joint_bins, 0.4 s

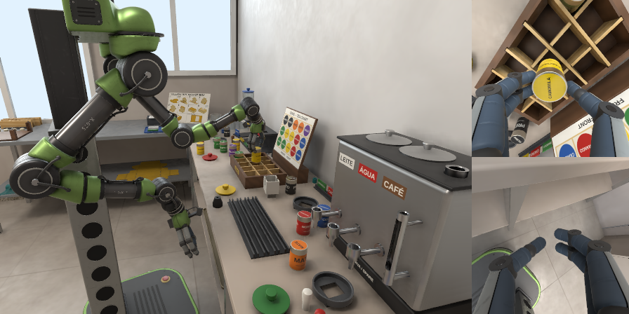R joints -4 -56 130 -3 -49 115, 175 -304 740, 14 -61 -78, -50 -72 48, 12, tips 0 -15 146, 12 14 147, -12 14 147. L joints -18 32 86 -25 -86 -146, 668 84 923, -1 1 -100, 92 38 0, 40, tips 0 29 145, 12 -28 146, -12 -28 146. Torso joints 577. Base. Camera -63 -1052 1358, 45 83 -34, 88 -47 0

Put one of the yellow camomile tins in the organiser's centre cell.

128 128 128 128 128 128 24 128 128 128 128 128 128 128 128 128 128 121 114 127 147 137 51 128 128 128 128 128 128 128 128 128 128 128 128 128
